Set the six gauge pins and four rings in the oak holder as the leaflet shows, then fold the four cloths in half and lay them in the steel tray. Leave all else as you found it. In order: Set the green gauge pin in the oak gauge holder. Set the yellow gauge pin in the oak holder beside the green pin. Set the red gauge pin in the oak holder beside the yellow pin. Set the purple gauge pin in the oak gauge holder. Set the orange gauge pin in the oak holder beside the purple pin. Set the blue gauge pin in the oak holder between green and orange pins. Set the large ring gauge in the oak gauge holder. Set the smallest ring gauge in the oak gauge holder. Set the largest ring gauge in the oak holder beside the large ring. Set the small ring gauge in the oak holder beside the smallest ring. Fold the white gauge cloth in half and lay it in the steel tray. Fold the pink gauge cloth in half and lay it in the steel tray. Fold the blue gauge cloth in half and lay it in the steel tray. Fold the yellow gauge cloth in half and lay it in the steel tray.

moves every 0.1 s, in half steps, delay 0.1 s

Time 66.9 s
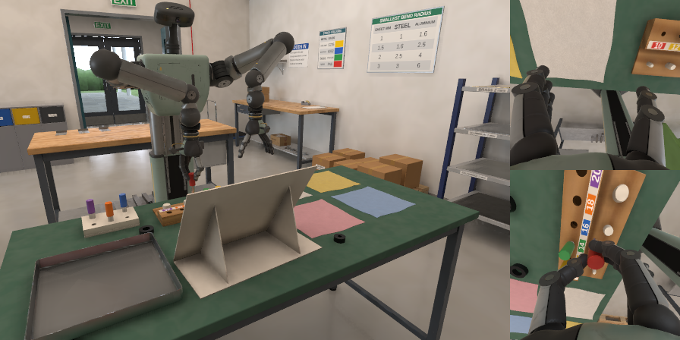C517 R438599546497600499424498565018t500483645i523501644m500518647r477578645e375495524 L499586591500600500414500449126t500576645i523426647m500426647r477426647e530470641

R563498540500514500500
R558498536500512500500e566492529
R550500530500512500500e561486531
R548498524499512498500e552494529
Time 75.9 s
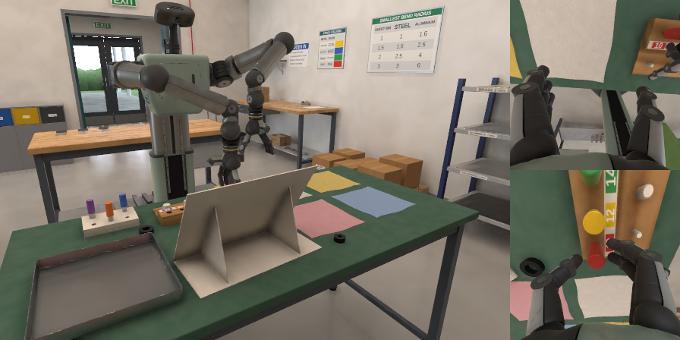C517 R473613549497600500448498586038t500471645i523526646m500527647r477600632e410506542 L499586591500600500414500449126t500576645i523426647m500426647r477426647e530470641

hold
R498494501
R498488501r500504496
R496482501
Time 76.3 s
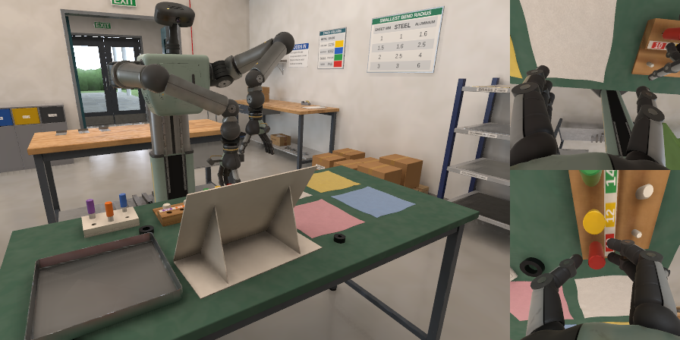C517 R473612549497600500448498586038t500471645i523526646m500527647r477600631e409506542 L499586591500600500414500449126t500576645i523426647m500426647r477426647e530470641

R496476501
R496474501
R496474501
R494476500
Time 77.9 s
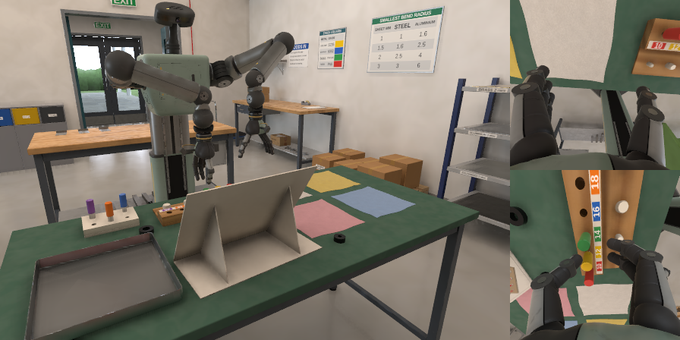C517 R447600541499600500448499586038t500471645i523526646m500527647r477600631e384496527 L499586591500600500414500449126t500576645i523426647m500426647r477426647e530470642

R414498474e424490482
R411498473e419488485
R409498473e414490489
R408498474
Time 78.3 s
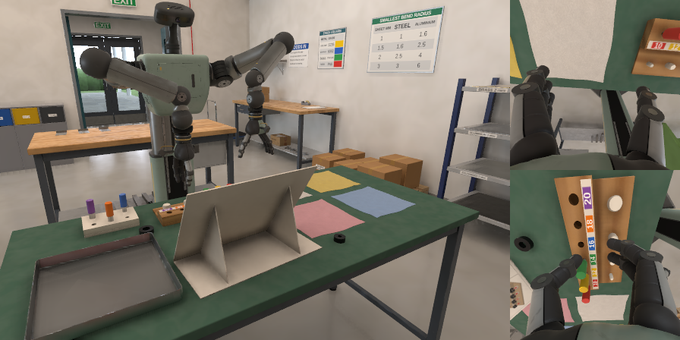C517 R428600535499600500448499586038t500471645i523526646m500527647r477600631e366494523 L499586591500600500414500449126t500576645i523426647m500426647r477426647e530470642

R405498473
R408498474
R405498473
R409498471499500498500
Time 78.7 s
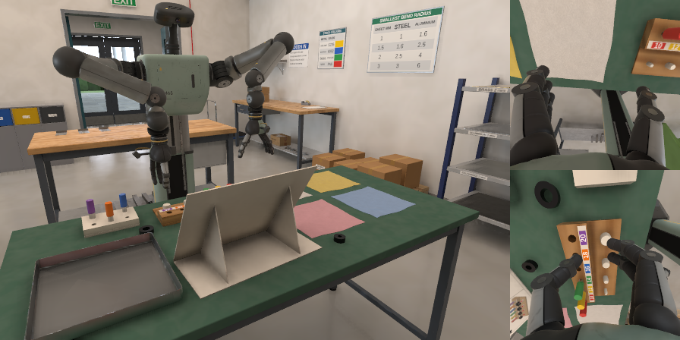C517 R408600529499600500448499586038t500471645i523526646m500527647r477600631e345493522 L498586591500600500414500449126t500576645i523426647m500426647r477426647e530470642

R411500473e412500520
R410498475e420498525
R414498476
R417498478498500501500
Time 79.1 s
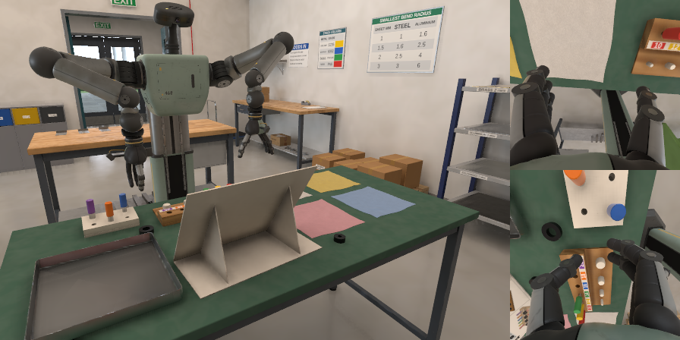C517 R388600523500600500448499586038t500471645i523526646m500527647r477600631e324493527 L498586590500600500414500449126t500576645i523426647m500426647r477426647e530470642

R421498478
R428498479
R430498478
R437500482e453518532
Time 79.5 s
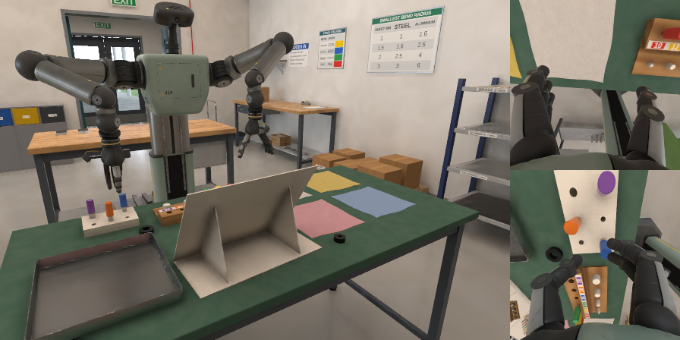C517 R371600518500600500448500586038t500471645i523526646m500527647r477600631e307496535 L498586590500600500414500449126t500576645i523426647m500426647r477426647e530470641

R442504485e462518527
R448506485e469516523
R455510488
R462516492
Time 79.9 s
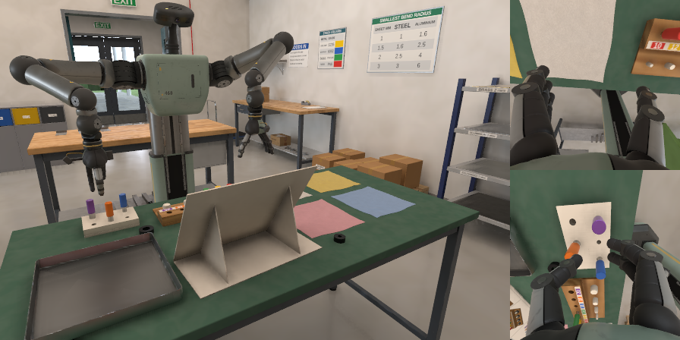C517 R358601514500600500448500586038t500471645i523526646m500527647r477600631e297499542 L498586590500600500414500449126t500576645i523426647m500426647r477426647e530470642

R471514494
R480514495
R489514497
R496516501
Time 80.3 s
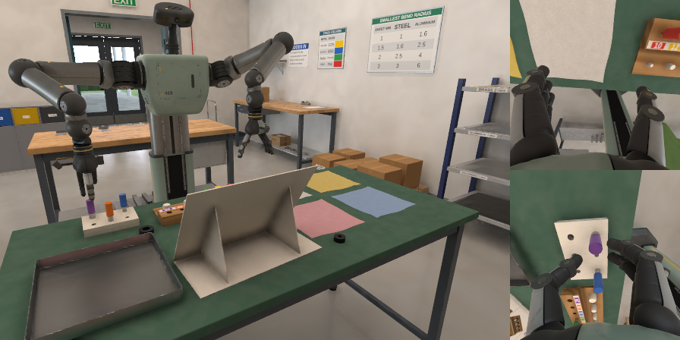C517 R351605512500600500448500586038t500471645i523526646m500527647r477600631e294502545 L498586590500600500414500449126t500576645i523426647m500426647r477426647e530470642

R499516502
R501516502
R501518502
R501518504
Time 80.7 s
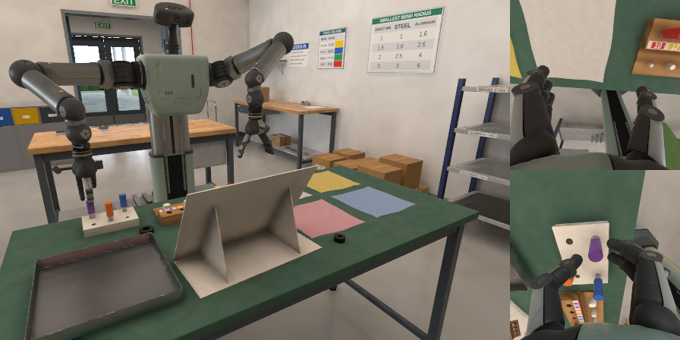C517 R350609511500600500448500586038t500471645i523526646m500527647r477600631e294503544 L498586590500600500414500449126t500576645i523426647m500426647r477426647e530470642

R503516503
R501512502e503512497 Le501502498
R501506502
R499502502
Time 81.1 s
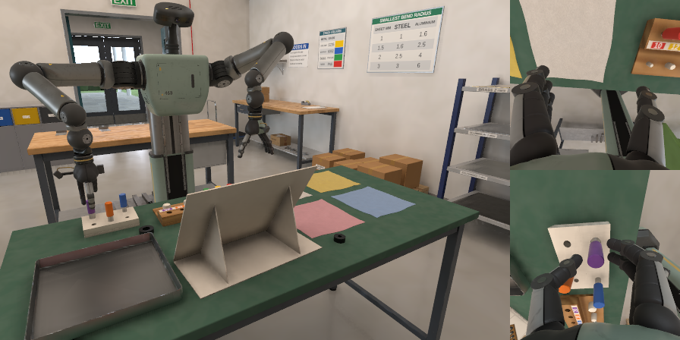C517 R350613511499600500448500586038t500471645i523526646m500527647r477600631e295504543 L498586590500600500414500449126t500576645i523426647m500426647r477426647e530470642

hold
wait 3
R501498504
R504498505
hold
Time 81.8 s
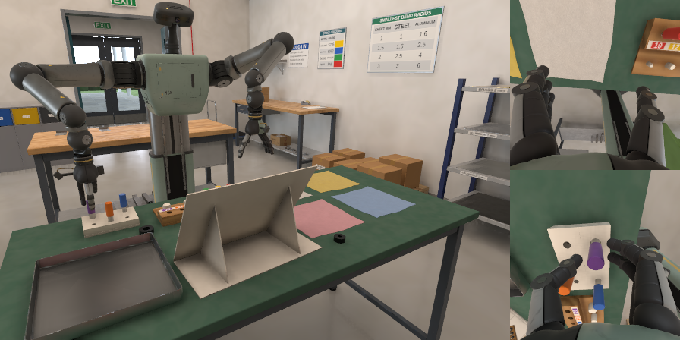C517 R350613511500600500448500586038t500471645i523526646m500527647r477600631e295505543 L498586590500600500414500449126t500576645i523426647m500426647r477426647e530470641

hold
hold
R501498502t500503500i500497500m500497500r500503498
Rt500504500i500496500m500495500
Rt500504500
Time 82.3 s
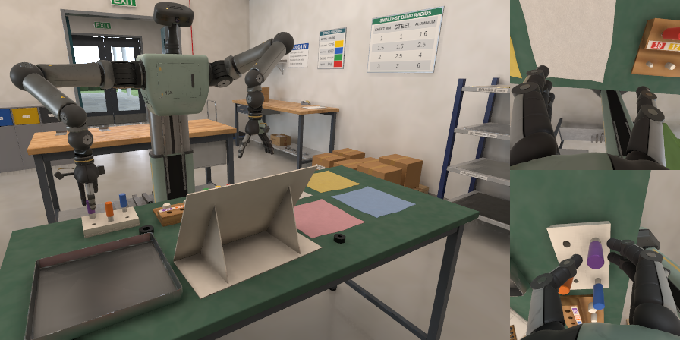C517 R350613512500600500448500586037t500472645i523526646m500527647r477601631e295505543 L498586590500600500414500449126t500576645i523426647m500426647r477426647e530470641

Rt500504500i500496500m500495500
Rt500504500i500496500m500495500
Rt500504500i500496500m500495500
Rt500504500i500496500m500495500
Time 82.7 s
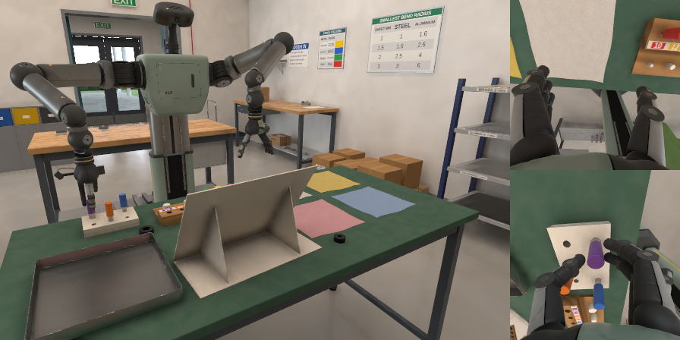C517 R351613512500600500448500586027t500476645i523521646m500521647r477602629e295505543 L498586590500600500414500449126t500576645i523426647m500426647r477426647e530470641

Rt500504500i500496500m500495500
Rt500504500i500496500m500495500
Rt500499501i500496501m500500499
Ri500496500m500500499
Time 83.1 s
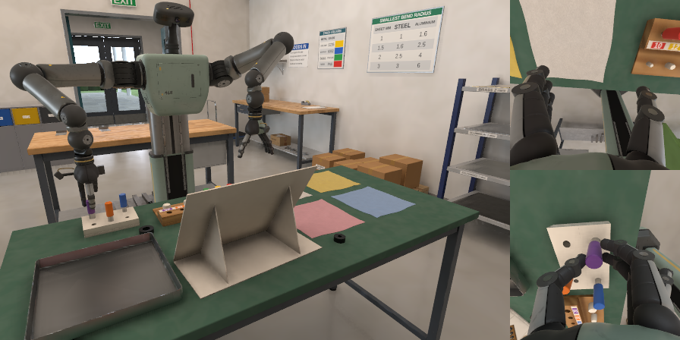C517 R350613512499600500448500586020t500480645i523516646m500517647r477603629e295505543 L498586590500600500414500449126t500576645i523426647m500426647r477426647e530470641

Rt500499500i500495500
Ri500495500
Ri500495500
Ri500495500
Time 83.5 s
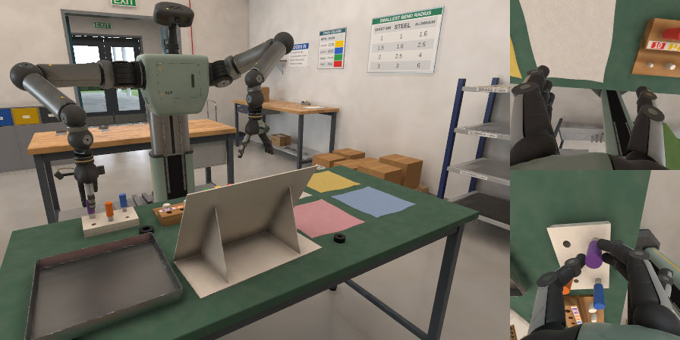C517 R350613512500600500448500586021t500479645i523511647m500518646r477603629e295505543 L498586590500600500414500449126t500576645i523426647m500426647r477426647e530470641

Ri500495500
Rt500502499i500499499
Rt500506498i500497498m500496499r500497503
Rt500507498r500494505
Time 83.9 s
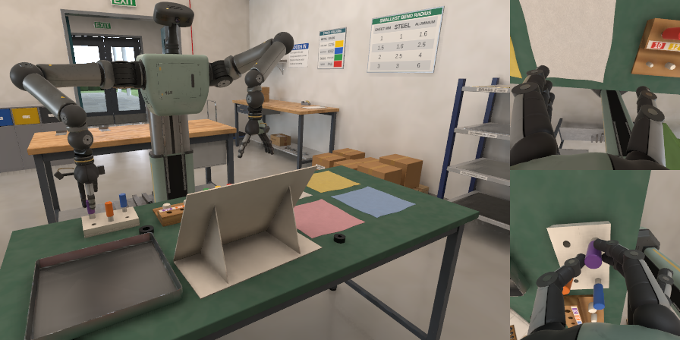C517 R350613512500600500448500586021t500479645i523507647m500518646r477603629e295505543 L498586590500600500414500449126t500576645i523426647m500426647r477426647e530470641

Rt500505499r500494505
Rt500505499i500497499m500495499r500494505
Rt500506498i500496498m500494498r500494505
Rr500494505
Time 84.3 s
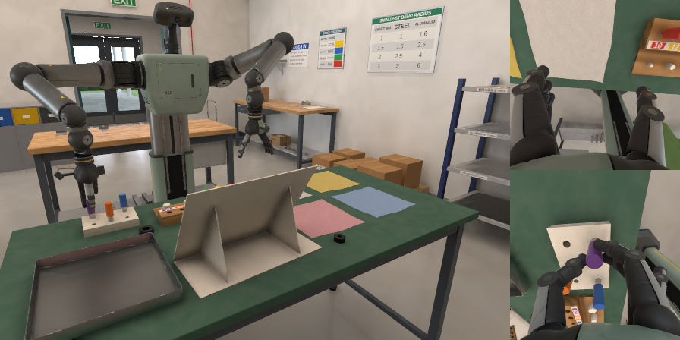C517 R350613512500600500448500586019t500481645i523507646m500517646r477597634e295505543 L498586590500600500414500449126t500576645i523426647m500426647r477426647e530470641

Rt500507498m500493498r500494504
hold
R501496502i500497499r500497502
R501492502r500496503
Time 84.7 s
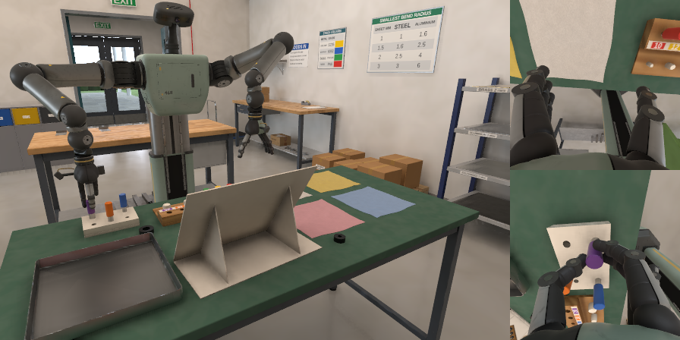C517 R350613512500600500448500586018t500481645i523506645m500517646r477589639e295505543 L498586590500600500414500449126t500576645i523426647m500426647r477426647e530470641

R501488502
R501484504t500506498r500498501
R501480504r500502499
R501476502
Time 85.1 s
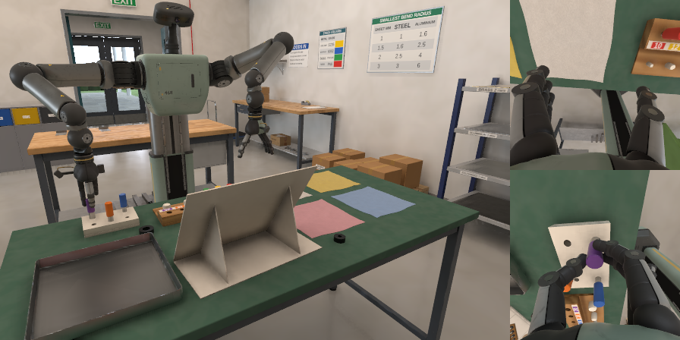C517 R351612512500600500448500586018t500482645i523506645m500517647r477586642e295504543 L498586590500600500414500449126t500576645i523426647m500426647r477426647e530470641

R501474502t500507497i500496499m500492497
R501474502t500508497m500491497
R501474502t500509496i500495498m500490496
R499478502t500509497
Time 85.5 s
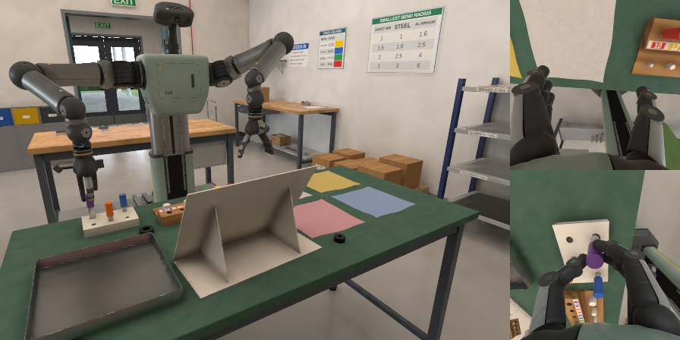C517 R351607512500600500448500586018t500482644i523506646m500517647r477587641e294504545 L498586590500600500414500449126t500576645i523426647m500426647r477426647e530470641

R504478505i500495498m500489496
R513478509
R525480514
R536480519
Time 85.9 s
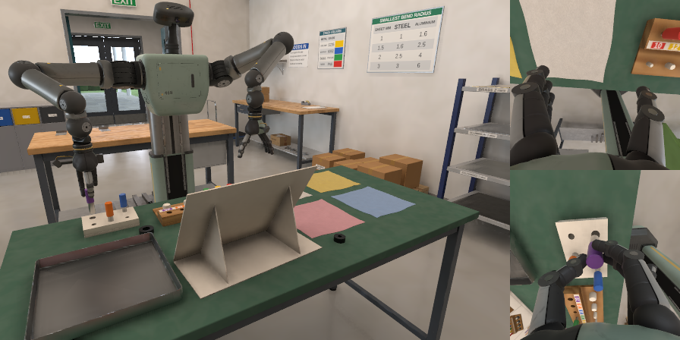C517 R352602512500600500448500586017t500482644i523505645m500517646r477588641e293503545 L498586590500600500414500449126t500576645i523426647m500426647r477426647e530470641

R546482523
R552486521
R556492514
R566496500
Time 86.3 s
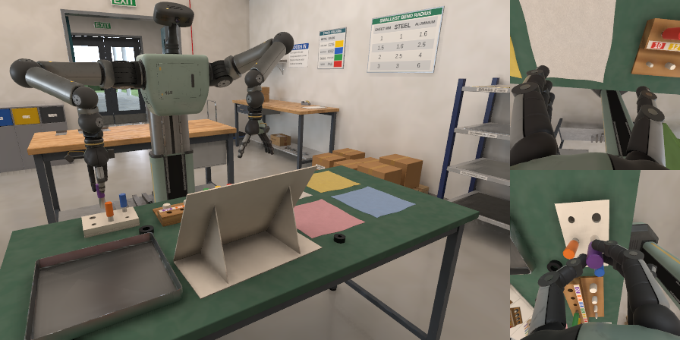C517 R361599516499600500448500586017t500482644i523505645m500517646r477588641e298501541 L498586590500600500414500449126t500576645i523426647m500426647r477426647e530470641

R574496492e572482453
R581496486i500497499e585484454
R578496489501500502500
R566498498
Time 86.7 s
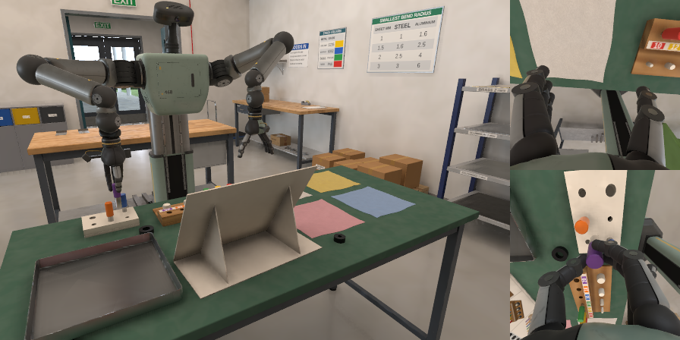C517 R377599514499600500448500586017t500482644i523505645m500517646r477588641e313498531 L498586590500600500414500449126t500576645i523426647m500426647r477426647e530470641

R559496504
R556498507
R558496509
R558498509
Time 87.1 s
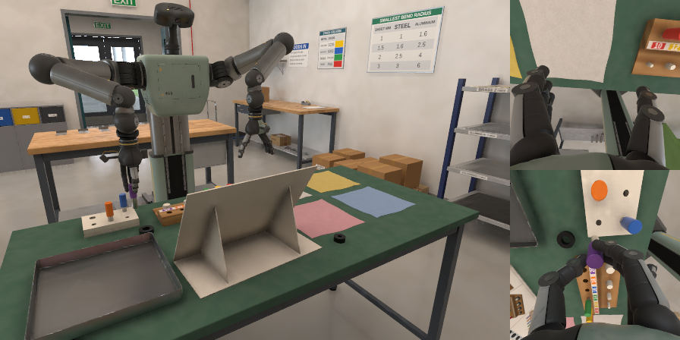C517 R391599514498600500448499586017t500482644i523505646m500517646r477588641e326498526 L498586590500600500414500449126t500576645i523426647m500426647r477426647e530470642

R559500511
R555500512499500502500
R549502511
R549504511
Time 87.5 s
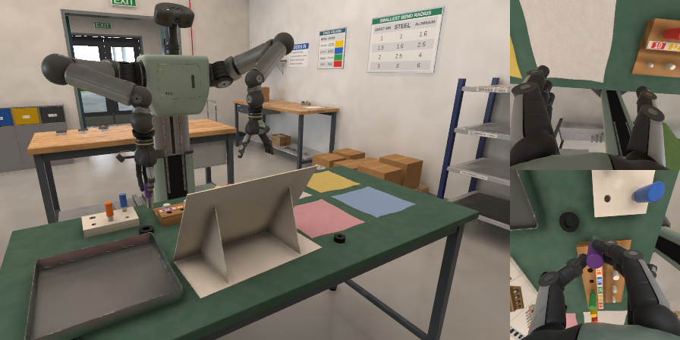C517 R404599515497600500448499586017t500482644i523505646m500517646r477588641e339498522 L498586590500600500414500449126t500576645i523426647m500426647r477426647e530470642

R543506511
R538508510
R531508508
R527508507500500500500e535500499
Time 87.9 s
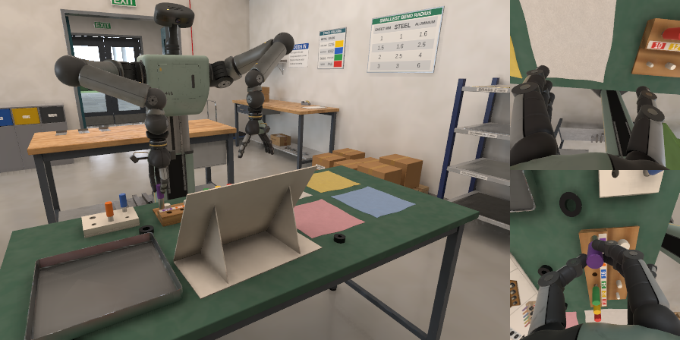C517 R414601517497600500448499586017t500482644i523505646m500517646r477588641e349500521 L498586591500600500414500449126t500576645i523426647m500426647r477426647e530470642

R521506507
R512504505
R505502503
hold
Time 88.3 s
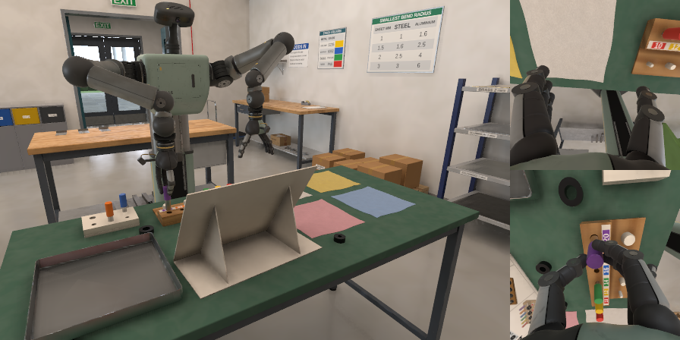C517 R419603518497600500448498586017t500482644i523505646m500517646r477588641e355501521 L499586591500600500414500449126t500576645i523426647m500426647r477426647e530470642

hold
hold
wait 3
R496496501
Ri500498499m500488495
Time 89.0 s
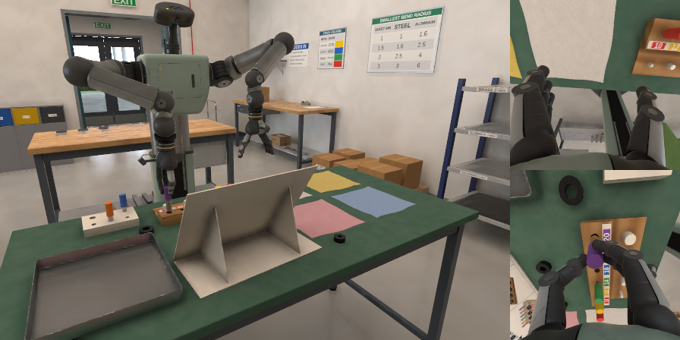C517 R419603518497600500448499586017t500482644i523505646m500517646r477588641e355500521 L498586590500600500414500449126t500576645i523426647m500426647r477426647e530470642

hold
hold
R499500502
R499502502
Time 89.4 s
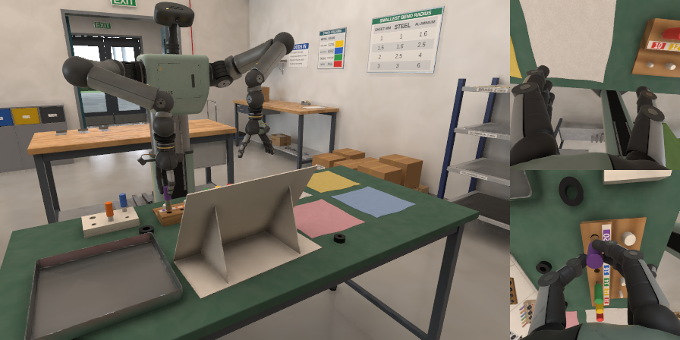C517 R419603518497600500448499586017t500482644i523505646m500517646r477588641e355500521 L498586590500600500414500449126t500576645i523426647m500426647r477426647e530470642

R499504502
R499504502
R499504502
R499502502
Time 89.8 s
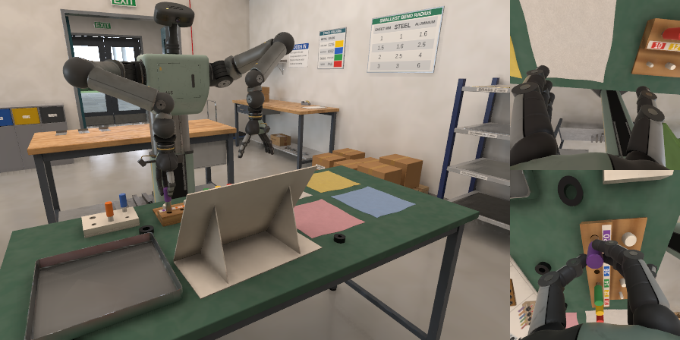C517 R419605518497600500448499586017t500482644i523505646m500517646r477588641e355501521 L498586590500600500414500449126t500576645i523426647m500426647r477426647e530470642

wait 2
R498498501
hold
R498500501
R501500502
hold
